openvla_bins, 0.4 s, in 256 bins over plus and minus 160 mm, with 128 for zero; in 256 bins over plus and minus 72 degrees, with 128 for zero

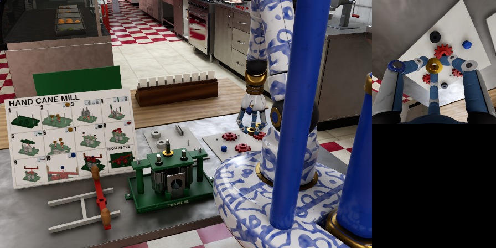R 245 21 1256, 2 89 45, -64 -33 69, 27, tips 0 -21 145, 19 10 145, -19 11 145. Base. Camera 689, -1 -90 -44

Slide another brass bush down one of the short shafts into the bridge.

55 130 75 128 128 128 22 128 128 128 128 128 128 128 128 128 128 128 128
